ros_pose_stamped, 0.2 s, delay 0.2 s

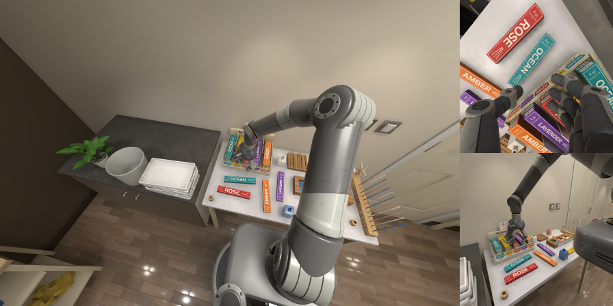R 544 202 157, -1 6 -100, 71 71 3, 51, tips 0 -38 176, 30 36 178, 0 36 178, -30 37 178. Base. Camera 12 175 951, 59 14 -79, 22 -97 0
pose: {position: {x: 0.5442, y: 0.2025, z: 0.1573}, orientation: {x: -0.382, y: -0.924, z: -0.025, w: 0.017}}
gripper: {position: 0.0512}
thumb: {thumb_x: 0.0000, thumb_y: -0.0383, thumb_z: 0.1759}
index: {index_x: 0.0303, index_y: 0.0363, index_z: 0.1779}
middle: {middle_x: 0.0000, middle_y: 0.0362, middle_z: 0.1781}
ring: {ring_x: -0.0303, ring_y: 0.0366, ring_z: 0.1783}
base: {forward: 0.0000, left: 0.0000, turn_left: 0.000}

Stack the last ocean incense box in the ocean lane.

pose: {position: {x: 0.4966, y: 0.2683, z: 0.1138}, orientation: {x: -0.602, y: -0.798, z: -0.028, w: 0.010}}
gripper: {position: 0.0514}
thumb: {thumb_x: 0.0000, thumb_y: -0.0385, thumb_z: 0.1759}
index: {index_x: 0.0303, index_y: 0.0364, index_z: 0.1778}
middle: {middle_x: 0.0000, middle_y: 0.0363, middle_z: 0.1780}
ring: {ring_x: -0.0303, ring_y: 0.0369, ring_z: 0.1782}
